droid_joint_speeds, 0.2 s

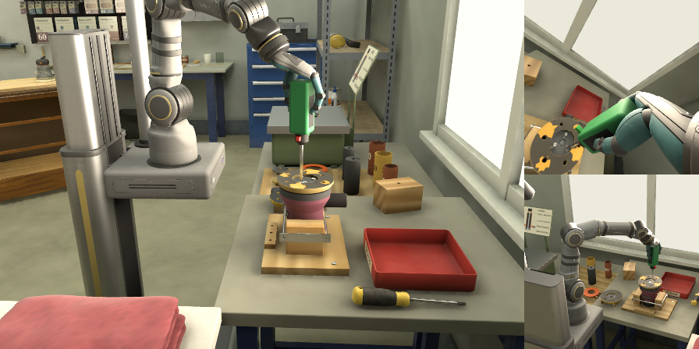R joints 13 0 -31 102 21 43 -32, 412 -272 326, 4 0 -100, 92 -39 4, 36, tips 13 13 104, 17 62 105, 3 61 105. Torso joints 518. Base. Camera 397 -1211 521, -7 94 -34, 100 7 -2

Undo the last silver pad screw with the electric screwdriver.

[0.01, 0.02, 0.00, 0.07, 0.06, -0.08, -0.07, 0.74, 0.000, 0.000, 0.000, 0.000, 0.000, 0.000, 0.000, 0.000, 0.000, 0.000, 0.000, 0.000, 0.00]
